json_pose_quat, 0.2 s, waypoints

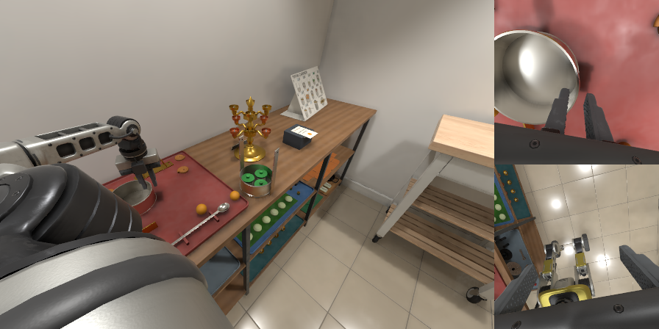R 369 -163 1253, 0 0 -100, 0 -100 0, 110. L 179 613 881, 0 0 -100, 94 -35 0, 21. Base. Head 45 38. Camera 101 61 1312, 56 56 -62, 71 -71 0
{"right": {"position": [0.369, -0.163, 1.253], "rotation": [0.000, -1.000, 0.000, 0.000], "gripper": 0.110}, "left": {"position": [0.179, 0.613, 0.881], "rotation": [0.000, -0.821, -0.571, 0.001], "gripper": 0.021}, "base": [0.000, 0.000, 0.000], "head": [0.784, 0.663]}

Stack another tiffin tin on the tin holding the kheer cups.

{"right": {"position": [0.370, -0.163, 1.253]}, "left": {"position": [0.179, 0.613, 0.858], "rotation": [0.000, -0.821, -0.572, 0.000]}, "head": [0.783, 0.663]}
